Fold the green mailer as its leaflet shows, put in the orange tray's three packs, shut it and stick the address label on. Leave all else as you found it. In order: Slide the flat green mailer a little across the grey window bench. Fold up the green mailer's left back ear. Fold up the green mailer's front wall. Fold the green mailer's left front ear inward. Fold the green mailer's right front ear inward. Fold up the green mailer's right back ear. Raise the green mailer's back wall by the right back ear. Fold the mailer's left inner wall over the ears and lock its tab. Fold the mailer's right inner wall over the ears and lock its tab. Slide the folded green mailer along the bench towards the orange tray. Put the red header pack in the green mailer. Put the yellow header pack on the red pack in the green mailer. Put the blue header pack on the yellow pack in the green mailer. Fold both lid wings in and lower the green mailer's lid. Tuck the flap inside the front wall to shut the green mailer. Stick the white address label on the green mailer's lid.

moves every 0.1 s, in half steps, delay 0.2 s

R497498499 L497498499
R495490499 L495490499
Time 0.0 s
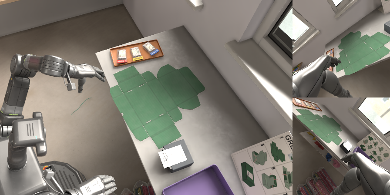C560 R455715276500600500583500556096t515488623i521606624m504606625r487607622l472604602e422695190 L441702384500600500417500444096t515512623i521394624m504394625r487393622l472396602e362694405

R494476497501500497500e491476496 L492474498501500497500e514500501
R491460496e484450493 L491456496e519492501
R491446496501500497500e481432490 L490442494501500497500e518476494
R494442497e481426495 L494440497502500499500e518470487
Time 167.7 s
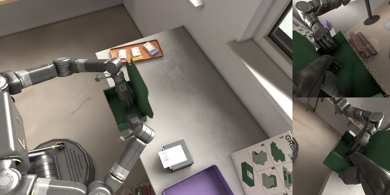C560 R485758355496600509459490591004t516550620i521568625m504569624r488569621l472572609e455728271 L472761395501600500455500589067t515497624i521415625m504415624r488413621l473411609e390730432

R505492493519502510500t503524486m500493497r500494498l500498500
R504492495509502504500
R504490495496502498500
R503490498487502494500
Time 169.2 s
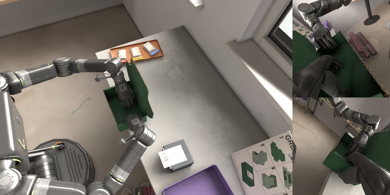C560 R485758355495599513458486590004t516549621i521568625m504569624r488569621l472569609e455730270 L472761395501600500455500590067t515497624i521415625m504415624r488413621l473411609e391730432

R525496504520500463500t498502499i500490497r500498500l500499500e490512462
R525498504520500463500t498503499i500491498m500499500r500499500e488512463
R527502503520502463500t499503499i500493498
R527504503520502463500i499494499l499500500
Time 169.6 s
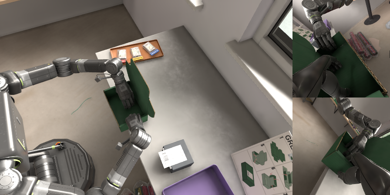C560 R488757356515596524455485588006t516547622i521567625m504569623r488569621l473570609e453732264 L472761394501600500455500589067t515497624i520414625m504414625r488413621l473411609e391730432

R527504503521502465500t499502499
R523510500514502473500
R517520497507502484500i500495499
R513528495i500496499
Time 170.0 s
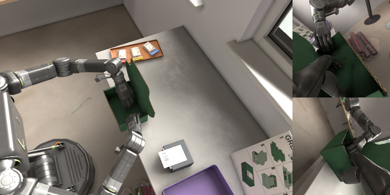C560 R493757358538585537451485586006t516547622i521568625m504569623r488569621l472571609e450737259 L472761394501600500455500589067t515496624i520414625m504414625r488413621l473411609e391730432

R510534494t500502500
R512538493500500500500m501500500
R511542491t502506498m500502501l501499500
R510546490l501499500 Lt501496501
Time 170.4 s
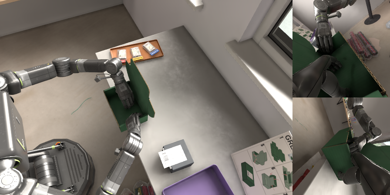C560 R494758359544581539450485586007t514546623i521567625m504569623r488569621l472571609e448739257 L472761395501600500455500589067t514496624i519414625m504413625r488413621l473411609e391730432

R512552489 Li502501501
Lt501495500
R512550489 Lt502493500i501503500m500501500
Lt502489500i501505500m500503500
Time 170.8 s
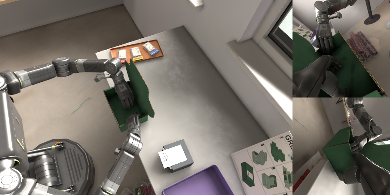C560 R494759359544581539452484586008t514546623i521567625m504570624r488568621l473570609e448739258 L471761395502600501455500589067t513495624i520413625m504413625r488413621l473411609e391730432

Lt502490500i501504500m500502500
Lt502492501i501503501
Lt502494501i501502501m500501501
Lt502495501
R510544490t504514494i500493498m500498500r500499500 Lt502496500i501501500
R509538492t505526486i499486496m500495499r500497500l500498500
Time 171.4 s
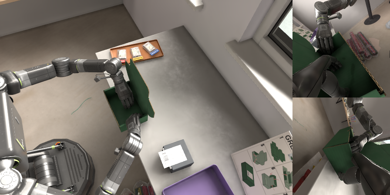C560 R494759359543582539452484586008t513546623i521567625m504571624r488568621l473570609e448739258 L471761395502600500455501589066t513495624i520413625m504413625r488413621l473411609e391730432

R509530495501498497500t507533480i499481494m500492498r500496499 L498532501t502496500
R505524497t507533480r500495499 L497512502t502496501
R504516500l500497500 L497488502m500499501
R503508501502498499500 L498460504
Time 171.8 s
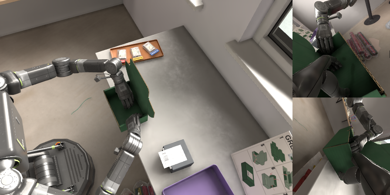C560 R494759359543582538453485587004t513547622i521565624m504567624r488568621l472570609e448739258 L471761394501600500455501589067t513496624i520414625m504414625r488413621l473411609e391730432

R501506502 L498432504500502500500t500499500
R498504501l500497499 L494418506t500502500i500499500
L491418508500502500500t500502500
L488422511500504500500
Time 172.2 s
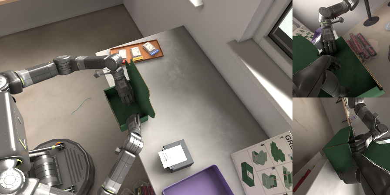C560 R494759359543582538452485587004t513547622i521565625m504567624r488568621l472569610e448739258 L471751395500600500456500590063t515492625i521414625m504413626r488413621l473411609e391727433

L481440511
L470468513
L469490511
L480500509
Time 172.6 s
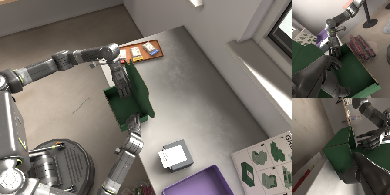C560 R494759360543582538452485586004t513547622i521565625m504567624r488567621l472569609e448739258 L468737398500600500458500591065t515493625i521413625m504413626r488413621l473411609e392720435

hold
hold
L499502498
hold
B507502500
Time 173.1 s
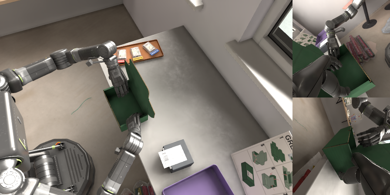C560 R494759360543582539452485586004t513547622i521565625m504567624r488567621l472569609e448739258 L465736399500600500458500591065t515493625i521413625m504413626r488413621l473411609e390720437

B519505501
B532508501
B542511501
B548512501
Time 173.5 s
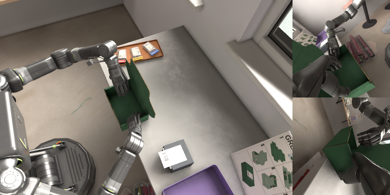C560 R496759361543581539452485586004t514548622i521566625m504567624r488567621l472569609e451739260 L467735400501600500458500591065t515493625i521413625m504413626r488413621l473411609e393720439

B547512502
B541511502
B531509501
B518505500
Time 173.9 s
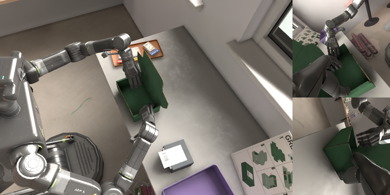C560 R513759375542582539452484586004t514548622i521566625m504567624r488567621l472569609e467739273 L484737414500600500457500590065t515493625i521413625m504413626r488413621l473411609e408720451

hold
hold
hold
R500506500502500499500
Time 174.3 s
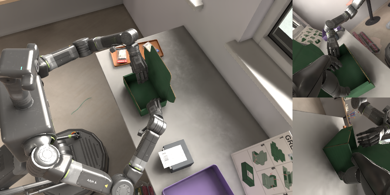C560 R520759381542582539451484586004t514548622i521566625m504567624r488567621l472568609e474739278 L491737421500600500457500590065t515493625i521413625m504413626r488413621l473411609e415720458

hold
hold
hold
hold
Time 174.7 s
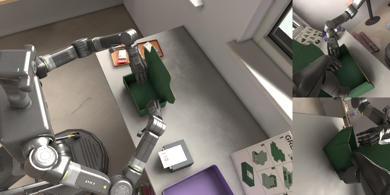C560 R519759381542582539452484586004t514548622i521566625m504567624r488567621l472568609e474739278 L490736420500600500457500590065t515493625i521413625m504413626r488413621l473411609e415720457

R505496493496504498500t505532480i499481493r500496499l501499500 L512498497500504500500
R511494487494508494500 L526498497500508500500
R515492482493510492500 L534498494500510500500
R513494483494510494500 L528498493500508500500
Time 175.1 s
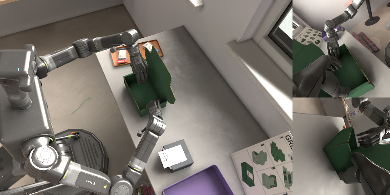C560 R520759380543582537453486587004t513548622i520566625m504567624r487567621l473568609e474739278 L492736420500600500459500591065t515493625i521413625m504413626r488413621l473411609e416720457

R506494490 L516496495502506499500
L503498498
hold
hold
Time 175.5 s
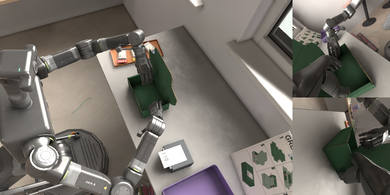C560 R523759377547582531457491590004t513548622i520566625m504567624r487567621l473568609e475737277 L498736419500600500464500593065t515493625i521413625m504413626r488413621l473411609e421717452

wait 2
R496496498m501495498l499499500
R494496497
L496498500
hold
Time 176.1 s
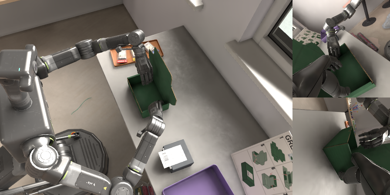C560 R522758377548582531457491590004t513548622i520566625m504567624r487567621l472568609e475737276 L497736419500600500464500593065t515493625i521413625m504413626r488413621l473411609e421716452

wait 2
Rt503519491i500489497m500497499r500498499
Rt500502499i500499500m500499500r500499500l500499500
Rt500499500i500501500m500501500r500501500l500501500
Rt500499500i500502500m500502500r500502500l500502500
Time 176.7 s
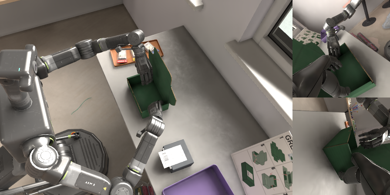C560 R522758377548582531457491590004t513547622i520566625m504567624r487567621l472568609e474737276 L497736419500600500464500593065t515493625i521413625m504413626r488413621l473411609e421717452

Rt500499500i500502500m500503500r500503500l500503500
Rt500499499i500503500m500503500r500503500l500504500
Rt501486500i500508500m500508501r500508500l500508500
Rt501478501i500510500m500511501r500509500l500509500
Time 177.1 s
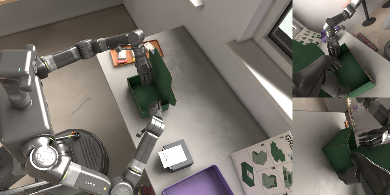C560 R522758377548582532457490590009t513544623i520568625m504569624r487569621l472570609e474737276 L497736419500600500464500593065t515493625i521413625m504413626r488413621l473411609e421717452

Ri501507500m500508501r500506500l500505500
Rt501487501i501502500m500503500r500501500l500501500
Ri501498500m500498500r500498500l500497500
Ri500496500m500497500r500496500l500497500
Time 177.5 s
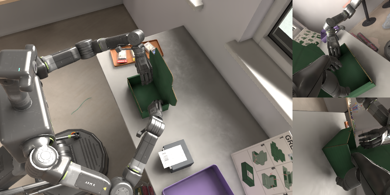C560 R522758377548582532457490590037t514526624i520578625m504579625r487578621l472579609e474737276 L497736419500600500464500593065t515493625i521413625m504413626r488413621l473411609e421717452

R496492500498500501500i500496500m500496500
R493482504495502507500m500496500
R491472508494502513500
R490470510494502513500
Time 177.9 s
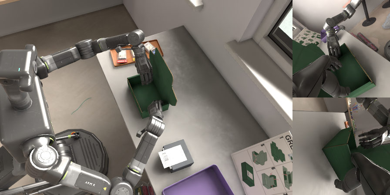C560 R522758377547582531457490590039t515521624i521574625m504576625r487574621l473576609e475737276 L497736419500600500464500593065t515493625i521413625m504413626r488413621l473411609e421717452

R489476509494500510500
R493486504
hold
hold
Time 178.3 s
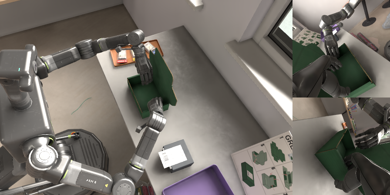C560 R520753378540587527459491591038t515521624i521573625m504574625r487574621l473576609e477734280 L497736419500600500464500593065t515493625i521413625m504413626r488413621l473411609e421717452

hold
R493472500488502516500 L486496527500484500500
R488444495477504532500 L470494557500468500500
R485422497471506542500 L455492586499454498500
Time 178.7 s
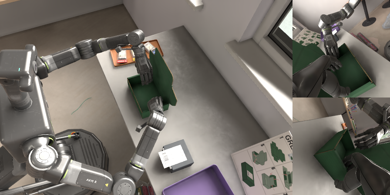C560 R520753378539588526459491591038t515521624i521573625m504574625r487574621l473576609e477733280 L497736419500600500463500593065t515493625i521413625m504413626r488413621l473411609e421717452

R483422491471510542500 L447490600499446498500
R492424475482528533500 L446488606498442501500
R500430456495550524500 L445488604498440501500e414500555
R506438446505562516500 L445488601500438500500e413496549
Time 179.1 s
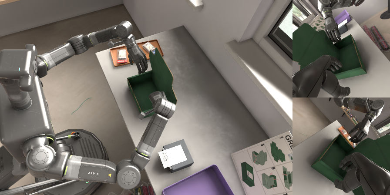C560 R516738376513599507467498594038t515521624i521573625m504574625r487574621l473576609e483721290 L488735438500600500433500575065t515493625i521413625m504413626r488413621l473411609e408720464

R508442447510564513500 L448488597503438501500e415494540
R514448457511564515500 L456490583501444502500
R522452466514562520500e492484458 L464494569500450500500
R528456477519560524500 L468500560500454500500
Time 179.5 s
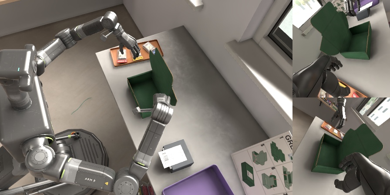C560 R517726365504600507510493599038t515521624i521573625m504574625r487574621l473576609e483716281 L478733459500600500408500539065t515493625i521413625m504413626r488413621l473411609e389720474

R531460482521556527500 L469508555500456500500
R535466489524554530500 L473530548500464500500
R541468495528554532500 L477550541500474500500
R539472500528550532500 L484562528
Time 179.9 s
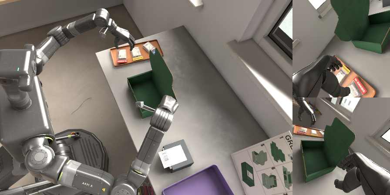C560 R523717362491597521552486584038t515521624i521573625m504574625r487574621l473576609e481714274 L471734472500600500400500506065t515493625i521413625m504413626r488413621l473411609e378719478

R540470502528550532500 L489558518501496502500
R539472500528550532500 L493536508
R539472500531550533500
R538472501531550533500
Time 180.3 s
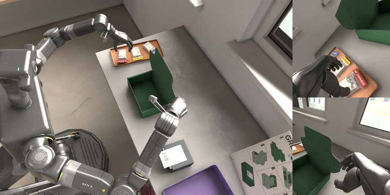C560 R531711363482587545582488556038t515521624i521573625m504574625r487574621l473576609e481715273 L468746477499600500400499498065t515493625i521413625m504413626r488413621l473411609e371722478

R533476501527546531500
R521484500516530519500
hold
hold
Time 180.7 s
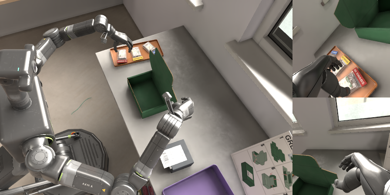C560 R539705364483572568597500524038t515521624i521573625m504574625r487574621l473576609e481715274 L468747477499600500400499498065t515493625i521413625m504413626r488413621l473411609e370723478

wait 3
L501496497
hold
R499496498
hold
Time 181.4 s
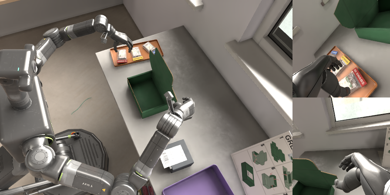C560 R540705364484571568597500522038t515521624i521573625m504574625r487574621l473576609e481715274 L468747477499600500400499498065t515493625i521413625m504413626r488413621l473411609e371723478

hold
hold
L490520503500496500500
L482540508500494500500
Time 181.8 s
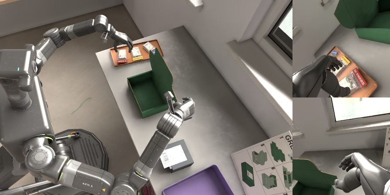C560 R540705364484571568597500522038t515521624i521573625m504574625r487574621l473576609e481715274 L469747477499600500400499498065t515493625i521413625m504413626r488413621l473411609e371723478

L482546506
R497498499 L490538503501496497500
L496534500
L497528499500500500500
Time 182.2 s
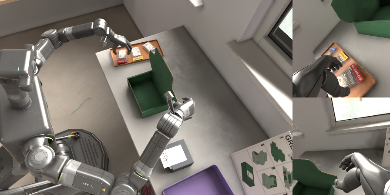C560 R540705364484571568597500522038t515521624i521573625m504574625r487574621l473576609e481715274 L466755479500600500400500495065t515493625i521413625m504413626r488413621l473411609e367725478

L499516498
hold
hold
hold
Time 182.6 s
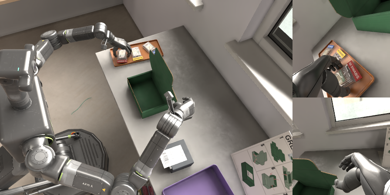C560 R540705364484571568597500522038t515521624i521573625m504574625r487574621l473576609e481715274 L466760479500600500400500494065t515493625i521413625m504413626r488413621l473411609e365727478

Lt500496500i500506500m500505500r500505500l500504500
hold
Lt500496500m500505500r500505500l500504500
Lt500496500i500505500m500505500r500505500l500504500
Lt500496500i500505500m500506500r500505500l500504500
Lt500501500i501500500m500506500r500505500l500504500
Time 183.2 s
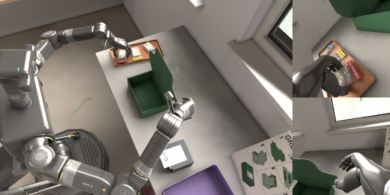C560 R540705364484571568597500522038t515521624i521573625m504574625r487574621l473576609e481715274 L466760479500600500400500494057t515490625i521418625m504418626r488418621l473415609e365727478

Lt500497500i500501500m500500499r500504500l500505500
Lt500491499i500502500m500500499
Li500503500m500499499
L499498498i500504500m500502500r500501500l500502500
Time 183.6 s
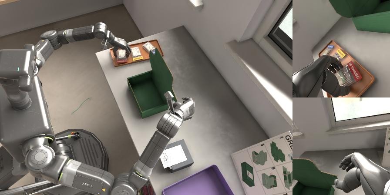C560 R540705364484571568597500522038t515521624i521573625m504574625r487574621l473576609e481715274 L466760479500600500400500494055t515491625i521420625m504422626r488423621l473420609e365727478

L499500498i500505500m500503500l500502500
hold
hold
hold
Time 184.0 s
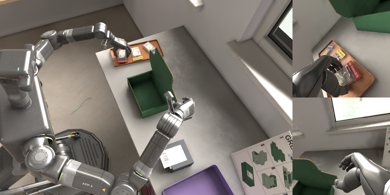C560 R540705364484571568597500522038t515521624i521573625m504574625r487574621l473576609e481715274 L466760479500600500400500494052t515488624i521421626m504421625r488423622l473424609e365727478

hold
hold
L497500499
Lt499492500i500505500m500503500l499502500
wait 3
L497482499
L497462499
L499436498
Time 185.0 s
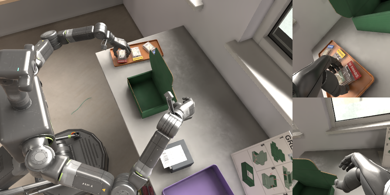C560 R540705364484571568597500522038t515521624i521573625m504574625r487574621l473576609e481715274 L466760479500600500400500494050t515487625i521422626m504422626r488423621l472426609e365727478

R498496497502500499500 L500420496
L505404488500498500500
R499498498 L514400473500496500500
L531424438500490500500e561478497
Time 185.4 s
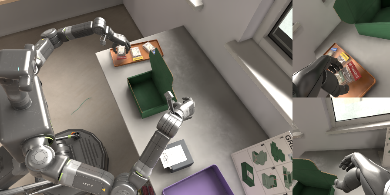C560 R540705364484571569597500522038t515521624i521573625m504574625r487574621l473576609e481715274 L466749479500600500400500494050t514487625i521422626m504422626r488423622l472426609e367723479

Re502496499 L549458405500486500500
L557482388500484500500
L559490387500484500500t501493499i500504499r500502500
L556498389500486500500
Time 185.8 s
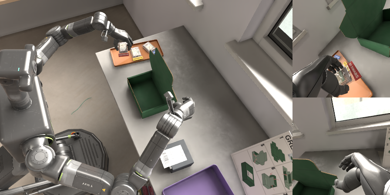C560 R540705364484571569597500522038t515521624i521573625m504574625r487574621l473576609e481715274 L472734467500600500401500488050t514487625i521422626m504422626r488423622l472426609e378719478

L553498393500488500500
R497498499 L552500394500488500500
L552498394502490499500
L550498395502490499500
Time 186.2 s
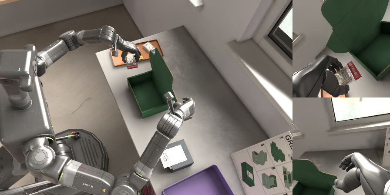C560 R540705364484571569597500522038t515521624i521573625m504574625r487574621l473576609e481715274 L484733444500600500403499478050t515487624i521423625m504423626r488424622l472426609e397721470

L550498395499490498500e578488436
L549502397499490498500
L548506403500490500500
L541530419500492500500
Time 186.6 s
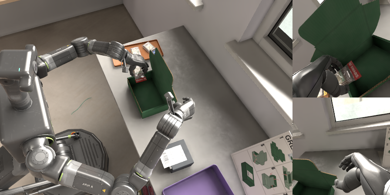C560 R540705364484571569597500522038t515521624i521573625m504574625r487574621l473576609e481715274 L495734421500600500405500470050t515487624i521423625m504423626r488424622l472426609e415720458

L530556441500494500500
L515578470
L507582492
L501572502499500498500
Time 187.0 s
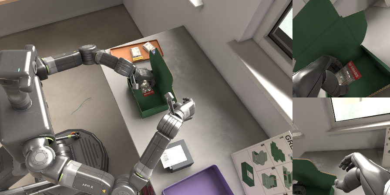C560 R540705363484571569597500522038t515521624i521573625m504574625r487574621l473576609e481715274 L504740404499600500407499464049t515487624i521423625m504423626r488424622l472426609e426721444

L499558503e488526503
L498542501
L498532501
L498518501
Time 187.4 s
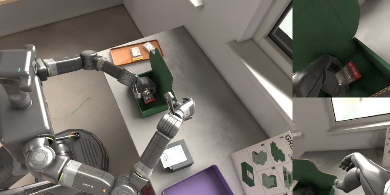C560 R540705364484571569597500522038t515521624i521573625m504574625r487574621l473576609e481715274 L505755403500600500407500464049t515487624i521423625m504423626r488424622l472426609e423729443

L497504502
hold
hold
hold
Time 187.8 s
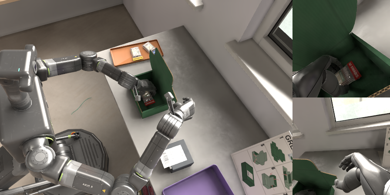C560 R540705364484571569597500522038t515521624i521573625m504574625r487574621l473576609e481715274 L505760403500600500407500464049t515487624i521423625m504423626r488424622l472426609e422731443

hold
hold
L498496504
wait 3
Lt500496500i500502500m500501500
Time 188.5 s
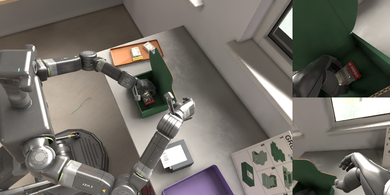C560 R540705364484571569597500522038t515521624i521573625m504574625r487574621l473576609e481715274 L505760403500600500407500464050t515487624i521422625m504423626r488424622l472426609e422731444

Lt500501500i500501500m500501500r500501500
Li500499500m500499500r500499500l500499500
Lt500501500i500498500m500498500r500498500l500498500
Lt500501500i500497500m500497500r500497500l500497500
Lt500503500i500497500m500497500r500496500l500496500
Lt500504500i500495500m500494500r500492500l500491500
Lt500502500l500490500
hold
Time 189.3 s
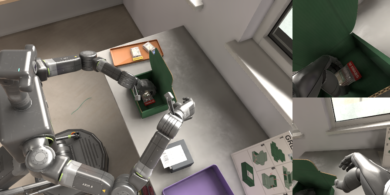C560 R540705364484571569597500522038t515521624i521573625m504574625r487574621l473576609e481715274 L505760403500600500407500464055t515490624i521419625m504420626r488421622l472423609e422731444

Lt500499500
Lm500500499
L498496501
L496480500
L495452499
